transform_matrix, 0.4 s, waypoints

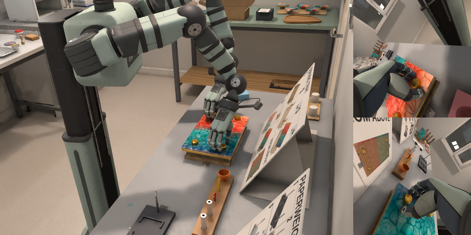R 435 -115 66, 0 0 -100, -47 -88 0, 36, tips 13 15 104, 18 64 105, 3 64 106, -10 64 102. L 379 99 65, -1 0 -100, 49 87 -1, 37, tips 13 -14 104, 18 -64 105, 3 -64 105, -11 -64 103. Base. Camera 497 -1036 700, -19 85 -49, 98 18 -7
right matrix: 0.880 -0.475 -0.004 0.435 -0.475 -0.880 -0.001 -0.115 -0.003 0.002 -1.000 0.066; gripper: 0.036; thumb: 0.013 0.015 0.104; index: 0.018 0.064 0.105; middle: 0.003 0.064 0.106; ring: -0.010 0.064 0.102
left matrix: -0.872 0.489 -0.008 0.379 0.489 0.872 -0.005 0.099 0.004 -0.008 -1.000 0.065; gripper: 0.037; thumb: 0.013 -0.014 0.104; index: 0.018 -0.064 0.105; middle: 0.003 -0.064 0.105; ring: -0.011 -0.064 0.103
base: 0.000 0.000 0.000

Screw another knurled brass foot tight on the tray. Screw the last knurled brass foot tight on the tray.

right matrix: 0.956 0.294 -0.005 0.434 0.294 -0.956 -0.006 -0.116 -0.007 0.005 -1.000 0.066; index: 0.018 0.063 0.106; middle: 0.003 0.063 0.106
left matrix: -0.960 -0.281 -0.007 0.379 -0.281 0.960 -0.005 0.097 0.008 -0.003 -1.000 0.065; index: 0.017 -0.064 0.105; ring: -0.011 -0.063 0.102
